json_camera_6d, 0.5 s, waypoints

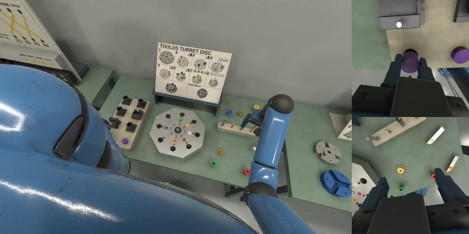R 373 55 749, 3 44 90, 88 41 -23, 94. L -413 105 936, 0 52 85, 88 40 -24, 34. Base. Head 28 58. Camera 1742, 0 -53 -85
{"right": {"position": [0.373, 0.055, 0.749], "rotation": [0.474, -0.798, 0.373, 0.880, 0.414, -0.234], "gripper": 0.094}, "left": {"position": [-0.413, 0.105, 0.936], "rotation": [0.469, -0.752, 0.464, 0.883, 0.400, -0.244], "gripper": 0.034}, "base": [0.000, 0.000, 0.000], "head": [0.497, 1.016]}

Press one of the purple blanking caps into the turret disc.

{"right": {"position": [0.373, 0.055, 0.749], "rotation": [0.474, -0.798, 0.372, 0.880, 0.414, -0.234], "gripper": 0.094}, "left": {"position": [-0.333, 0.035, 0.881], "rotation": [0.380, -0.786, 0.488, 0.925, 0.323, -0.200], "gripper": 0.024}, "base": [0.000, 0.000, 0.000], "head": [0.497, 1.016]}
